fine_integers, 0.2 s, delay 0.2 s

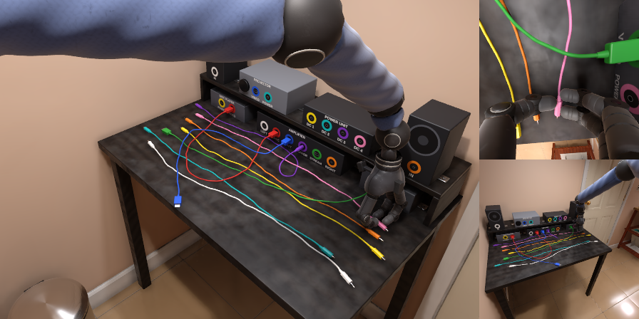R 296 -1113 5, -12 -4 -99, 40 -92 -2, 4, tips 0 -15 159, 15 10 160, -15 13 161. Base. Camera -411 -650 775, 80 -10 -60, -12 -99 1
29568,-111279,466,30592,6427,-1995,446,0,-1526,15950,1517,1042,16023,-1517,1296,16064,0,0,0

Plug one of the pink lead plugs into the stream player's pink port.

29551,-111285,1362,30598,6437,-2029,0,0,-1113,15655,1517,886,15966,-1517,908,15875,-2,3,-4
